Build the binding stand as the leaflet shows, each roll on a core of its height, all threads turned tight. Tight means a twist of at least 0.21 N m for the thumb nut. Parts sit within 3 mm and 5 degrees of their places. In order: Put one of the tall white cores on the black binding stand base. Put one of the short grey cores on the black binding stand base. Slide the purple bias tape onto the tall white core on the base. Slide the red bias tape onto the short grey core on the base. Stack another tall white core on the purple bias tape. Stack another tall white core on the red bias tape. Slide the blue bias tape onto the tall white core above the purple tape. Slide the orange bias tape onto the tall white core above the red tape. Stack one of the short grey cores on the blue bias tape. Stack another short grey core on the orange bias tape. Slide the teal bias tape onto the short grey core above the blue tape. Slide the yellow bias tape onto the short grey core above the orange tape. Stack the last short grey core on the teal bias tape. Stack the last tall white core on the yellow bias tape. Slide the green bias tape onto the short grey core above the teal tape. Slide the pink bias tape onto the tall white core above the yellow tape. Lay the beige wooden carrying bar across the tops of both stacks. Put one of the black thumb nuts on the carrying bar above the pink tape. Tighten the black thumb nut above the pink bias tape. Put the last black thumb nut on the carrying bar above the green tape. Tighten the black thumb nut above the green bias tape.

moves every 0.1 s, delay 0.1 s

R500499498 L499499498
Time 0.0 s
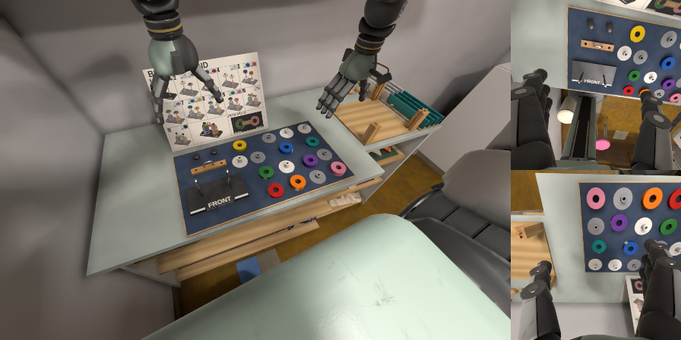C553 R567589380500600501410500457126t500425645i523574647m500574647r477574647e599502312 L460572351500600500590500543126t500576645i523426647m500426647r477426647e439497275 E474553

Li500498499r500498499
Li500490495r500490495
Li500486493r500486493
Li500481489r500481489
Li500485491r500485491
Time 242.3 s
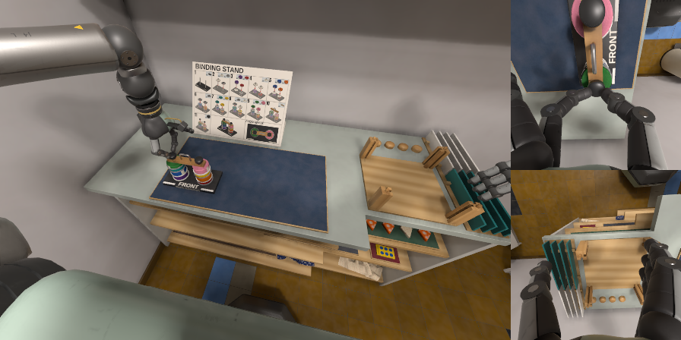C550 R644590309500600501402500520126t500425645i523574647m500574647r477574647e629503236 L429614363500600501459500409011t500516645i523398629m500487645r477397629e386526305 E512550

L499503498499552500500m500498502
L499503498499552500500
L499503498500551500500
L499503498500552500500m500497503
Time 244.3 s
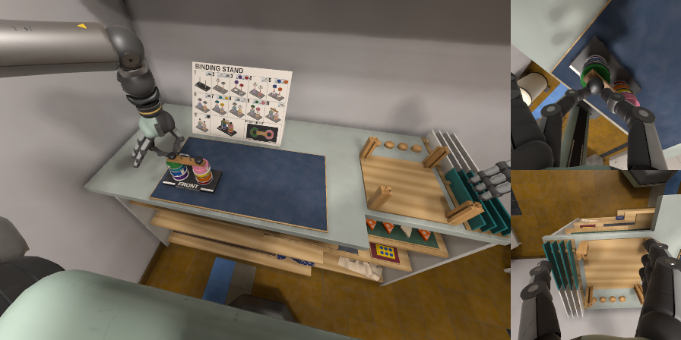C550 R644590309500600501402500520126t500425645i523574647m500574647r477574647e628503236 L429614363500600499590501544013t500516645i523398629m500485647r477397629e388521305 E512550

hold
L498505501500501500500
hold
L498504501t500502500m500493503
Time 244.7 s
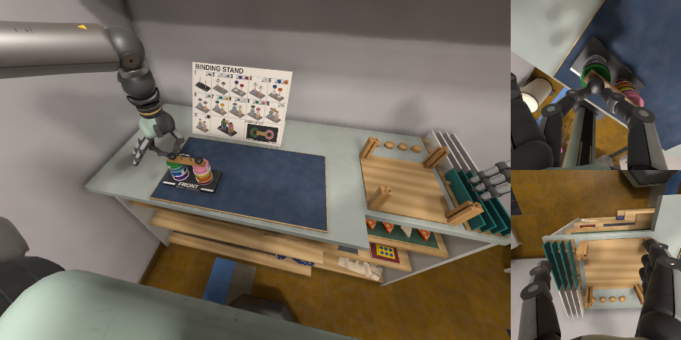C550 R644590309500600501402500520126t500425645i523574647m500574647r477574647e628503236 L429614363499600500591501541013t500516645i523398629m500486646r477397629e388521305 E512550

L497499501t500505500m500489503
L497495501500497499500t500508500m500484502
L498495499500481499500t500509500m500487500
L500496498501463500500m500497498
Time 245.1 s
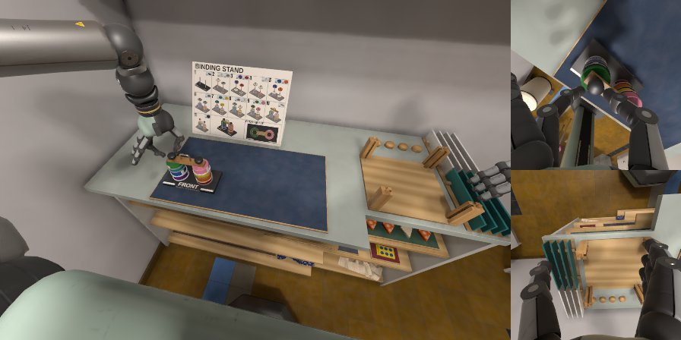C550 R644590309500600500402500520126t500425645i523574647m500574647r477574647e629503235 L429613362500600499589500546029t500521645i523398629m500474649r477397629e388521304 E512550

L500498498501455500500m500503498
L500499499500454500500e501503502
L500500499500454500500
L500499499500453500500
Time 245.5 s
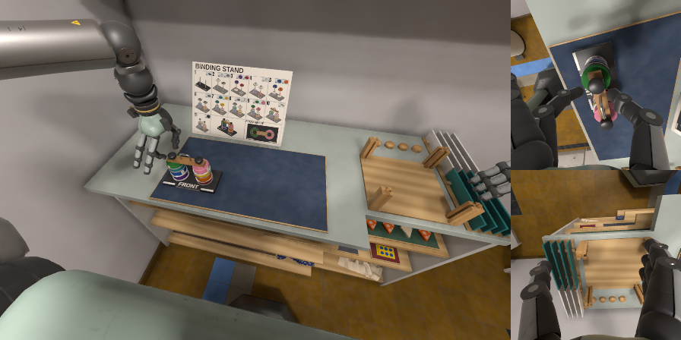C550 R644590308500600501402500520126t500425645i523574647m500574647r477574647e629503235 L429612362500600500540500592034t500526645i523398629m500475647r477397629e387522304 E512550

L499499499500454500500
L499499499500453500500
L500500499500454500500e502502503
L500500499500456500500
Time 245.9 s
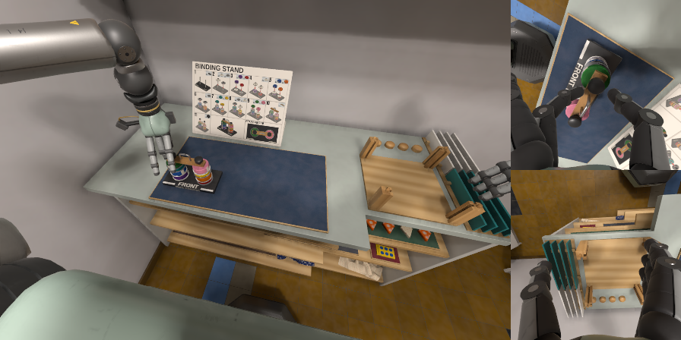C550 R644590308500600501402500520126t500425645i523574647m500574647r477574647e629503235 L429612362500600500471500596034t500526645i523398629m500475647r477397629e386525305 E512550

L500502499500466500500
L499504499500477500500
L500505500500489500500
L500504500
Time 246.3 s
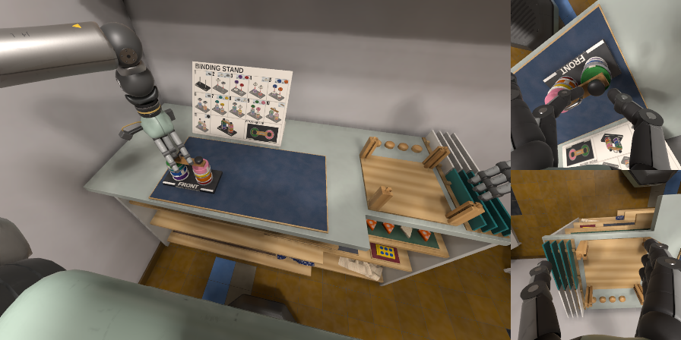C550 R644590308500600501402500520126t500425645i523574647m500574647r477574647e629503235 L429613362499600500432500573034t500526645i523398629m500475647r477397629e385527305 E512550

hold
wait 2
L500499498t500496500m500504500
Lt500495500m500505500
L499499498t500495500m500505500
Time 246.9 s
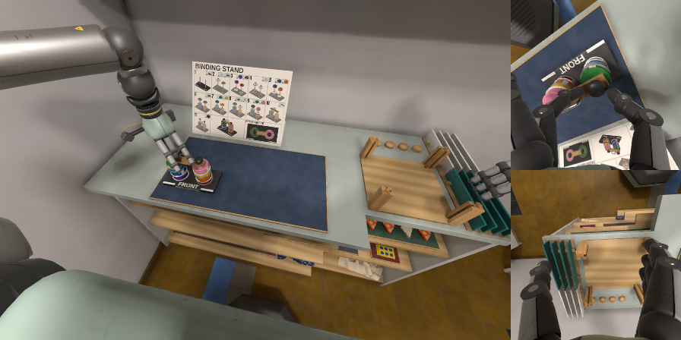C550 R644590308500600501402500520126t500425645i523574647m500574647r477574647e629503235 L429614362499600500431500573032t500526645i523398629m500476647r477397629e386527305 E512550

Lt500495500m500505500
Lt500495500m500505500
Lt500495500m500505500
Lt500495500m500505500
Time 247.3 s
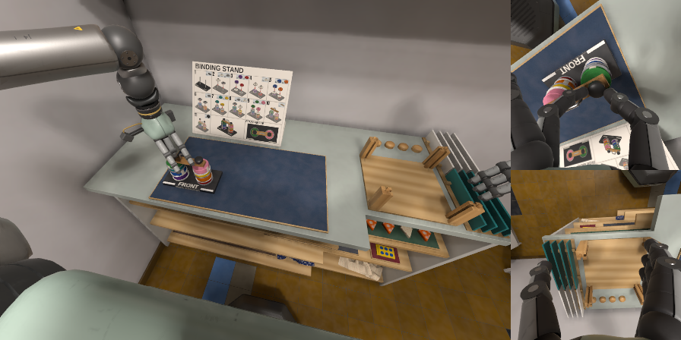C550 R644590308500600501402500520126t500425645i523574647m500574647r477574647e629503235 L429614362499600500431500573020t500520645i523398629m500482647r477397629e385527305 E512550

Lt500499500m500501500
Lt500494498i500502501m500509497r500502502
L500501499t500492497i500504503m500511496r500504504
L500505499t500492497i500505504m500512496r500505504
L499510499500501500500t500494498m500511496r500503503
